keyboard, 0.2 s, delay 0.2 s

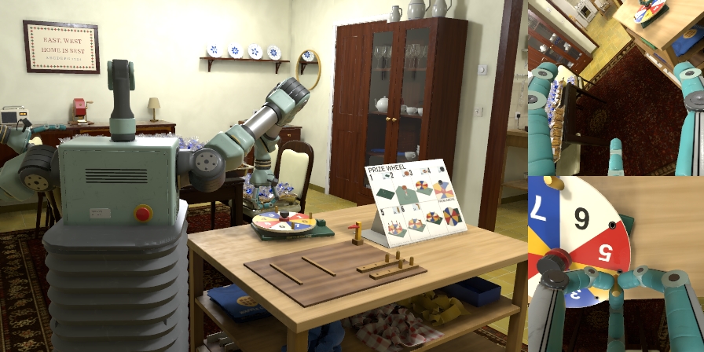R 2 466 1652, 0 100 0, -100 0 3, 6, tips 0 -11 131, 10 5 132, -9 6 132. L -719 256 1608, 82 35 46, 41 21 -89, 142, tips 0 82 147, 71 -41 147, -71 -41 147. Base. Camera 572, 0 20 98, 100 -2 0

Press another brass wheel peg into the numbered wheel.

R> f11 w1 x2 thumb 0 -2 1 index 1 1 2 middle -1 0 2 L> d1
